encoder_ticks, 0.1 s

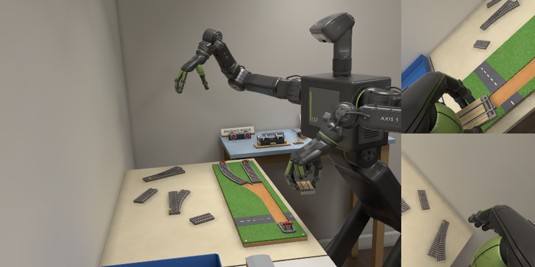R joints 102 68 -58 101 -97 101 -151, 450 -370 360, 0 0 -100, 100 0 0, 96, tips 15 -12 123, 21 106 124, 4 106 125, -13 107 122, -28 104 102. L joints 95 85 -90 139 74 -61 35, 364 250 143, 0 -1 -100, -91 40 0, 34, tips 15 -21 124, 23 -70 126, 6 -70 125, -10 -43 56, -22 -42 51. Torso joints 410. Base. Camera 985 1099 572, -34 -91 -25, -93 37 -7
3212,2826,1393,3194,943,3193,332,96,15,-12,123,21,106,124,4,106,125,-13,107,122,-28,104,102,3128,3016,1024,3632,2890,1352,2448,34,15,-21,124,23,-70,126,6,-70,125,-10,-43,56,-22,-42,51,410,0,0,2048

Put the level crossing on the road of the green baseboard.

3212,2826,1393,3193,943,3193,332,96,15,-12,123,21,106,124,4,106,125,-13,107,122,-28,104,102,3123,3007,1021,3632,2878,1354,2460,19,15,-33,122,23,-64,124,6,-65,124,-11,-43,55,-22,-42,51,410,0,0,2048
